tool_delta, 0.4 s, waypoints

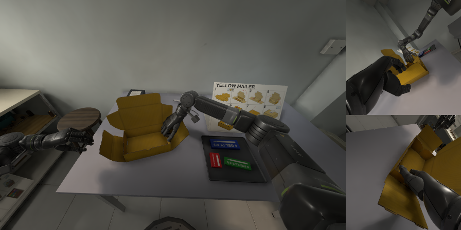R 31 504 408, 20 98 8, -93 22 -28, 0, tips 65 95 79, 23 80 105, 5 84 111, -13 79 106, -32 69 91. L -370 454 289, 66 73 19, -70 69 -20, 43, tips 15 -20 124, 24 -78 125, 6 -78 125, -10 -40 66, -21 -40 59. Base. Head -15 36. Camera 562, 2 67 74, 100 -3 0

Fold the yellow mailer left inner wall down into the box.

R502499514505502500500t500501500i502502502m500500500r497501502l500500500 L499500553512500500504t500504500i500500500m500500501r500500500l500500500
